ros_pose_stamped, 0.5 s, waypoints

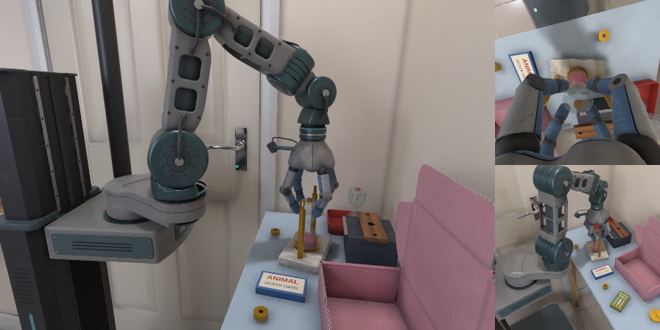R 480 18 136, 0 0 -100, 90 43 0, 47, tips 0 -32 157, 33 0 158, 0 34 157, -33 0 158. Base. Camera 388 -638 406, -8 96 -26, 100 8 0
pose: {position: {x: 0.4801, y: 0.0180, z: 0.1359}, orientation: {x: 0.536, y: 0.844, z: 0.001, w: 0.001}}
gripper: {position: 0.0472}
thumb: {thumb_x: 0.0000, thumb_y: -0.0324, thumb_z: 0.1572}
index: {index_x: 0.0334, index_y: 0.0000, index_z: 0.1578}
middle: {middle_x: 0.0000, middle_y: 0.0338, middle_z: 0.1574}
ring: {ring_x: -0.0325, ring_y: 0.0000, ring_z: 0.1583}
base: {forward: 0.0000, left: 0.0000, turn_left: 0.000}

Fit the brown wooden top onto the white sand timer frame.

pose: {position: {x: 0.4886, y: 0.0188, z: 0.1820}, orientation: {x: 0.534, y: 0.845, z: 0.001, w: 0.001}}
gripper: {position: 0.0926}
thumb: {thumb_x: 0.0000, thumb_y: -0.0559, thumb_z: 0.1571}
index: {index_x: 0.0557, index_y: 0.0000, index_z: 0.1570}
middle: {middle_x: 0.0000, middle_y: 0.0560, middle_z: 0.1573}
ring: {ring_x: -0.0568, ring_y: 0.0000, ring_z: 0.1572}
base: {forward: -0.0001, left: 0.0000, turn_left: 0.000}
